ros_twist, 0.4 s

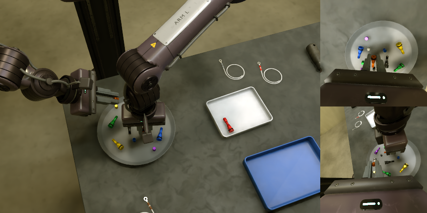R 403 -48 113, 0 73 -68, 93 -25 -27, 9. L 485 13 33, 0 0 -100, -27 -96 0, 15. Base. Camera 837 -70 824, -45 17 -88, 32 95 1

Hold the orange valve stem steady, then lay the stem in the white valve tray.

right_twist: {linear: {x: 0.026, y: 0.040, z: 0.005}, angular: {x: 0.01, y: -1.34, z: 1.25}}
right_gripper: {position: 0.000}
left_twist: {linear: {x: -0.016, y: 0.018, z: 0.058}, angular: {x: -0.34, y: 0.08, z: 0.74}}
left_gripper: {position: 0.000}
cmd_vel: {linear: {x: 0.000, y: 0.000}, angular: {z: 0.000}}
